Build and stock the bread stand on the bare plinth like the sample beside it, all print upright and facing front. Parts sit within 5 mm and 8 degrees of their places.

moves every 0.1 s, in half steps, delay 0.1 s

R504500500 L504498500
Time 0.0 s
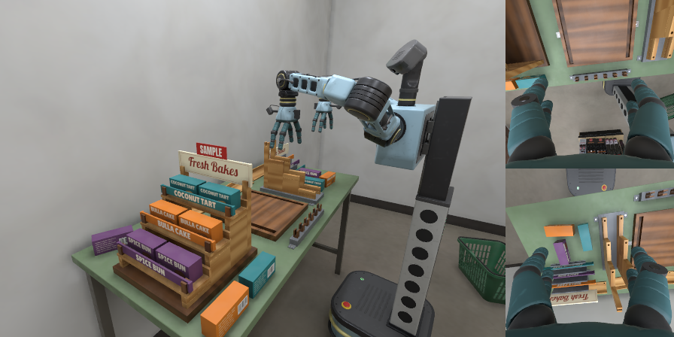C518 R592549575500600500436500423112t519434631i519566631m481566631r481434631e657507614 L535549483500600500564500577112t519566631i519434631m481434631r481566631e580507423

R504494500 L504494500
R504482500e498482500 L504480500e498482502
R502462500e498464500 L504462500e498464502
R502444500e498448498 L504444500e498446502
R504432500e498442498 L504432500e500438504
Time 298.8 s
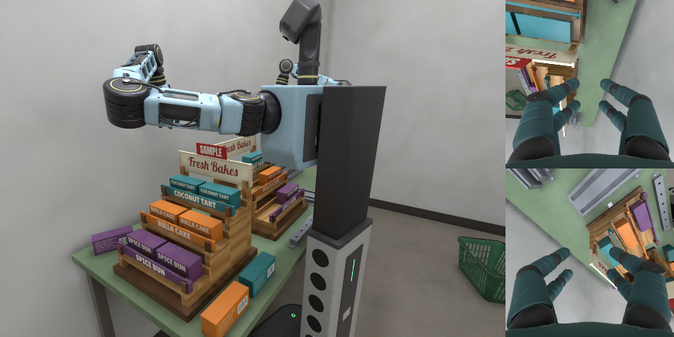C518 R530530572477597491536500407054t518465631i519535631m481534631r481465631e610507560 L427529477510597522409500542028t519522631i519478631m481478631r481522631e433507396

B502504498
B502505498
B502505498
B502505498
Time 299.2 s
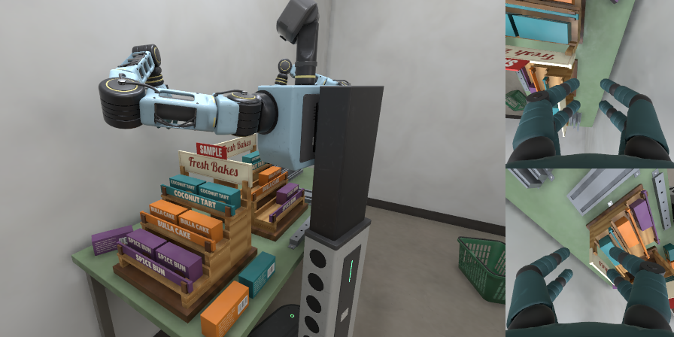C518 R528530572477597491535500406054t518465631i519535631m481534631r481465631e609507559 L426530478510597522410500543028t519522631i519478631m481478631r481522631e431507396

B501504498
B501504498
B502504498
B502504498
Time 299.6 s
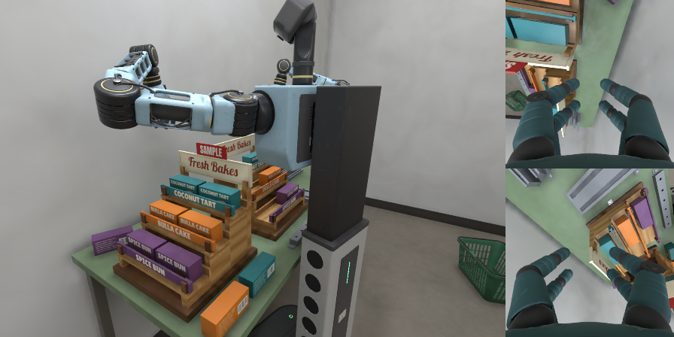C518 R527530571477597492535500406054t518465631i519535631m481534631r481465631e608507558 L424530477510597522410500544028t519522631i519478631m481478631r481522631e429507396

hold
B501502499
B500499500
hold
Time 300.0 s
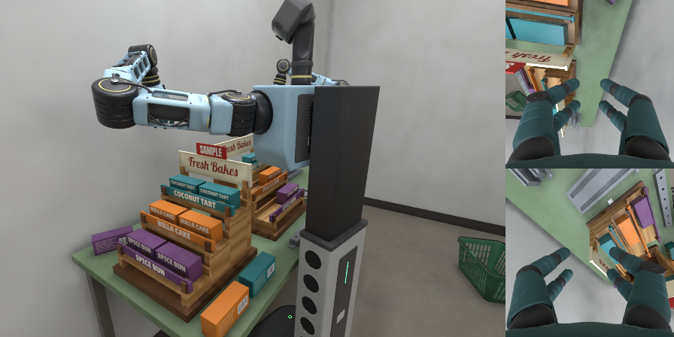C518 R527530571477597492534500406054t518465631i519535631m481534631r481465631e607507557 L423530478510597522410500544028t519522631i519478631m481478631r481522631e427507397

hold
hold
hold
hold
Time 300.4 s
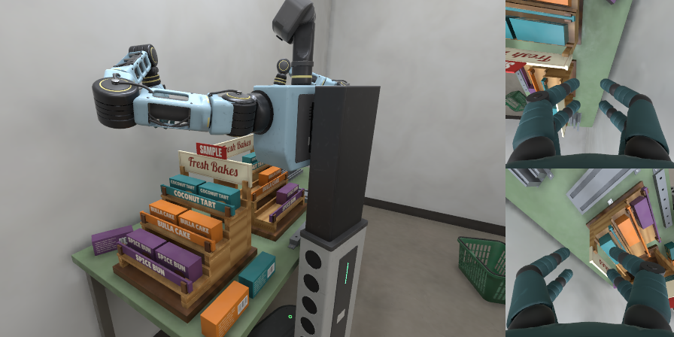C518 R527530571477597492534500406054t518465631i519535631m481534631r481465631e607507557 L423530478510597522410500544028t519522631i519478631m481478631r481522631e428507397

hold
hold
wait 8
B499497501
B498495502
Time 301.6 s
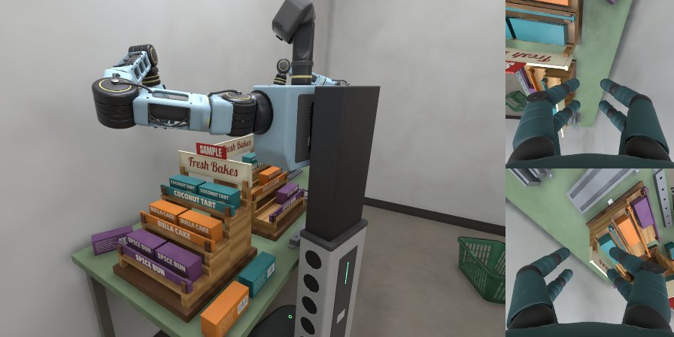C518 R527530571477597492534500406054t518465631i519535631m481534631r481465631e608507557 L423530478511597522410500544028t519522631i519478631m481478631r481522631e428507397

B498495503
hold
R502494498 L502494498 B501502499
R498482498e498482502 L498484498e500482502
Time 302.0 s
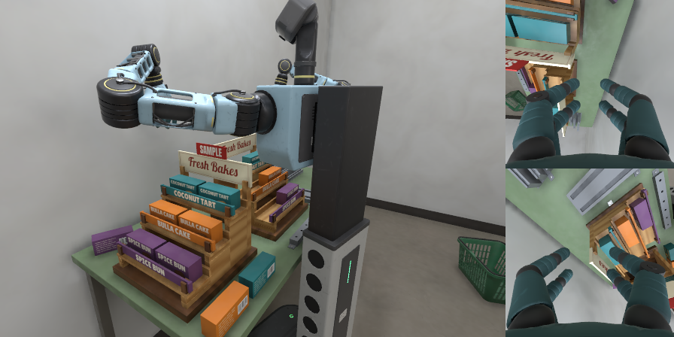C518 R528530572477597491535500406054t518465631i519535631m481534631r481465631e608507558 L425529478510597522410500543028t519522631i519478631m481478631r481522631e430507396

R494462496e498464500 L494466496e500464502
R498448496e496452502 L500450496e500454504
R506444498e496450502 L506442498e500450504
R508450498e498452502 L508446500e498450502
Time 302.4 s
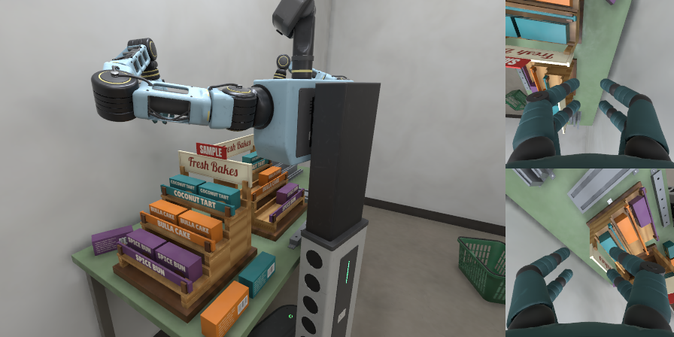C518 R527524571477597492535500406054t518465631i519535631m481534631r481465631e608503558 L423524478511597522410500544028t519522631i519478631m481478631r481522631e429503397

R504466498e500460500 L504464500e500458498
Le500478498
hold
hold
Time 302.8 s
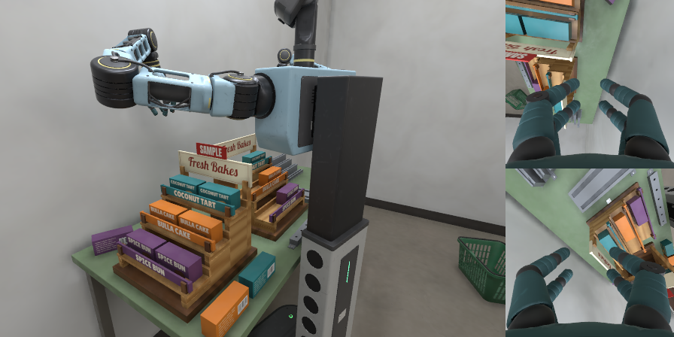C518 R527519571477597492535500406054t518465631i519535631m481534631r481465631e608496558 L424518478510597522410500544028t519522631i519478631m481478631r481522631e429496397

hold
L502498498
hold
L500502496500498500500t500508500i500491500m500492500r500508500
L496510494498490498500t500515500i500485500m500485500r500515500
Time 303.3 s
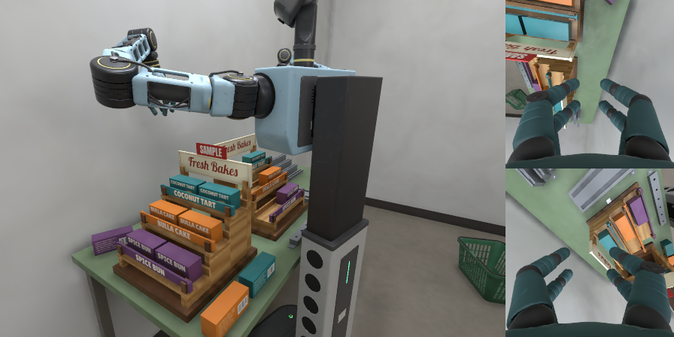C518 R528519571477597492535500406054t518465631i519535631m481534631r481465631e608496558 L424518478510597522410500544028t519522631i519478631m481478631r481522631e429496397

L490522490496480496500
L482538484494466494500
L474554478492452492500
L464570472490440490500
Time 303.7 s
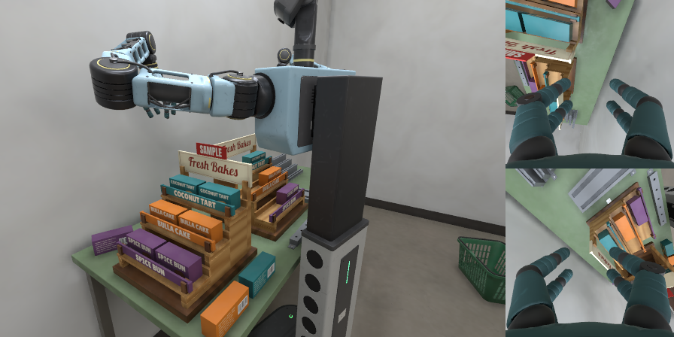C518 R527519571477597492535500406054t518465631i519535631m481534631r481465631e608496558 L422521477510597521406502535055t519536631i519465631m481465631r481535631e429497395

L458580468488432490500
L456586466486426490500
L454588464486424490500
L454588464486424492500
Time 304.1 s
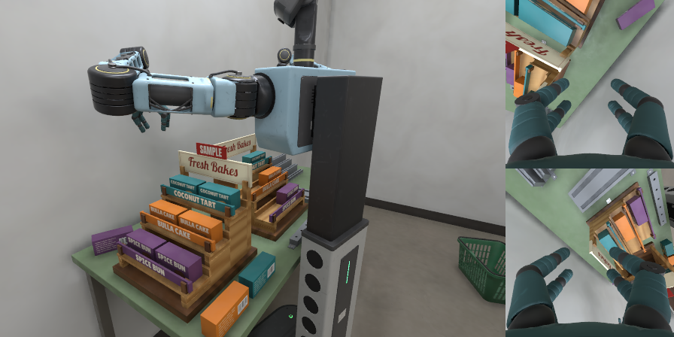C518 R527519571477597492535500406054t518465631i519535631m481534631r481465631e608496558 L415536472509598517401510494057t519537631i519464631m481463631r481537631e431502390

L452588462488424492500
L452588462488424494500
L452590462488422494500
L452590464488422494500
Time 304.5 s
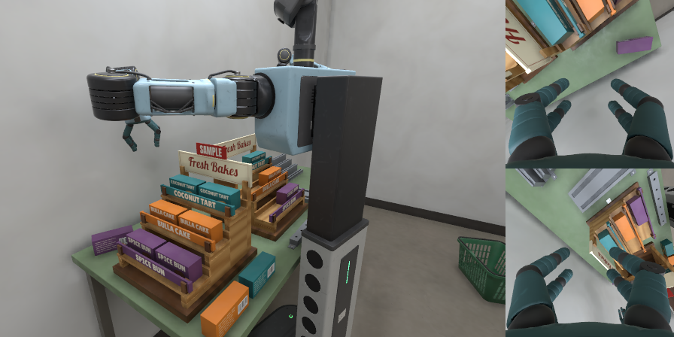C518 R527519571477597492535500406054t518465631i519535631m481534631r481465631e608496558 L407550466507599514413513452057t519537631i519464631m481463631r481537631e432504387

L454590464490422494500
R502500500 L454590464490422496500
L454588462490424498500e496508504
L454590462490424498500
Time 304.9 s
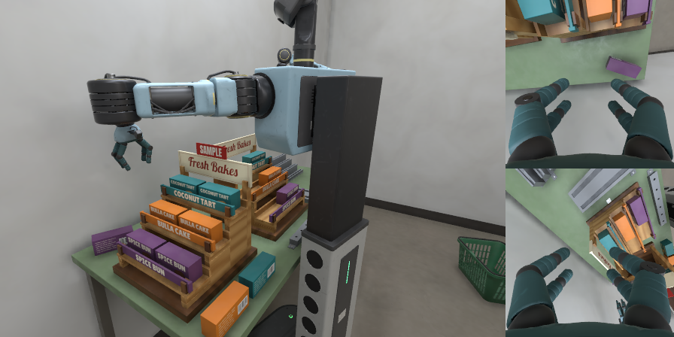C518 R527519571477597492535500406054t518465631i519535631m481534631r481465631e608496558 L400563461506599511438512422057t519537631i519464631m481463631r481537631e432506387

L452588464490422498500
L452590464490422498500
L452588464490422500500
L454590464492424500500
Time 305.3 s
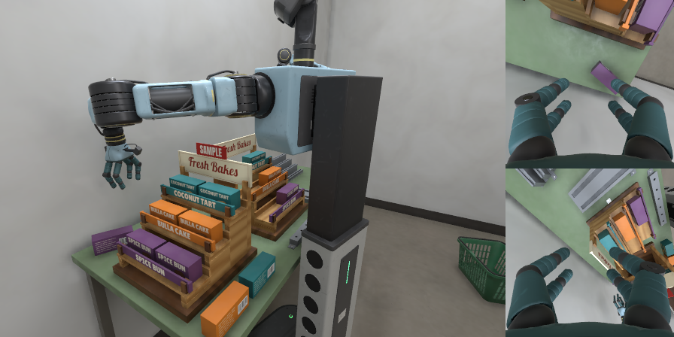C518 R527519571477597492535500406054t518465631i519535631m481534631r481465631e608496558 L392578455504600507478507403057t519537631i519464631m481463631r481537631e431508389

L456592466492424502500
L458594466492424502500
L462594470492428504500
L470590476494438504500
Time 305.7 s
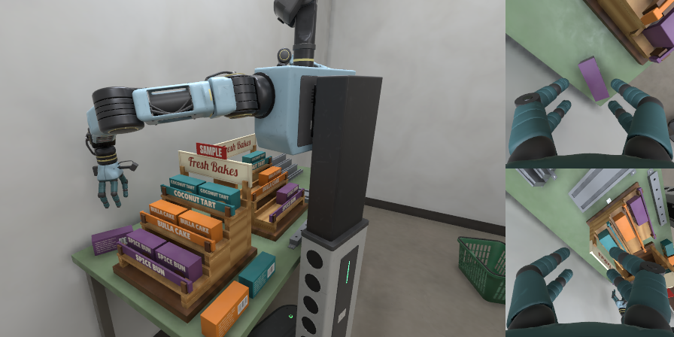C518 R527519571477597492535500406054t518465631i519535631m481534631r481465631e608496558 L383596449502600502526502403057t519537631i519464631m481463631r481537631e430514395

L478578482496450504500
L488560490498464502500
L494542494500478502500
L498524498500488502500
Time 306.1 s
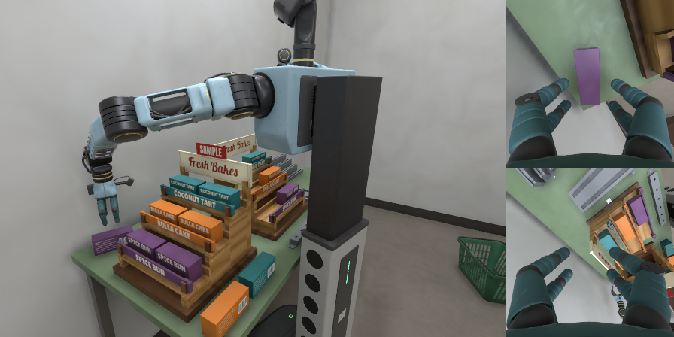C518 R527519571477597492535500406054t518465631i519535631m481534631r481465631e608496558 L379607446501600500550500413057t519537631i519464631m481463631r481537631e429518399

L500512498
L502504500
hold
hold
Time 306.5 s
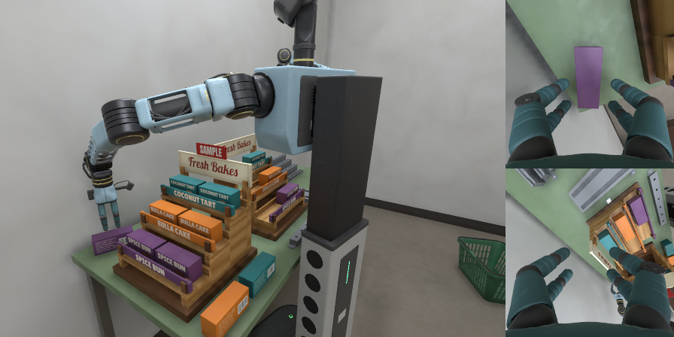C518 R527519571477597492535500406054t518465631i519535631m481534631r481465631e608496558 L379610446500600500554500416057t519537631i519464631m481463631r481537631e429519400

hold
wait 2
L504498500e498496504
Le496494508
hold
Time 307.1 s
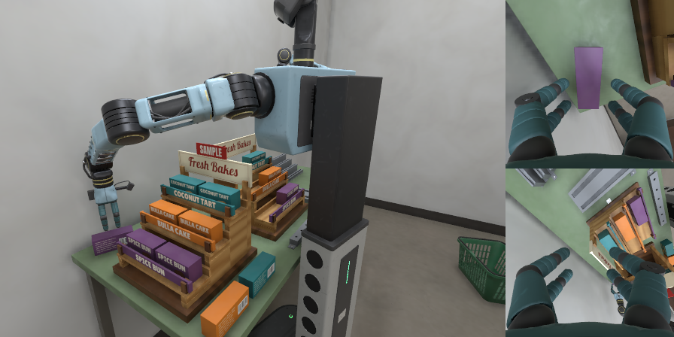C518 R527519571477597492535500406054t518465631i519535631m481534631r481465631e608496558 L379611446500600500554500416057t519537631i519464631m481463631r481537631e429519401

hold
hold
hold
L500510500
L500526500
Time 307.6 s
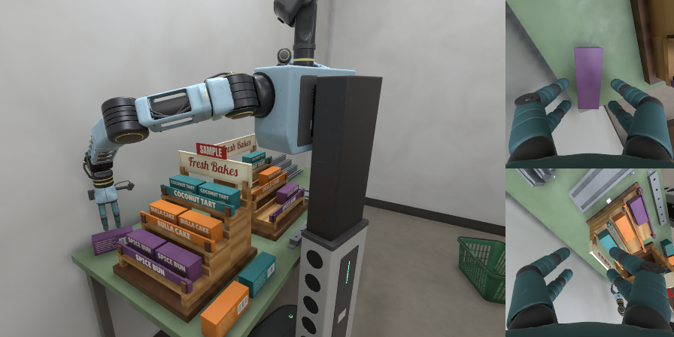C518 R527519571477597492535500406054t518465631i519535631m481534631r481465631e608496558 L379611446500600500554500416057t519537631i519464631m481463631r481537631e429518401

L500546500
L500560498t500499500i500501500m500501500r500499500
L500558498t500496500i500507499m500507500r500493500
L502546498t500499500i500501500m500501500r500499500
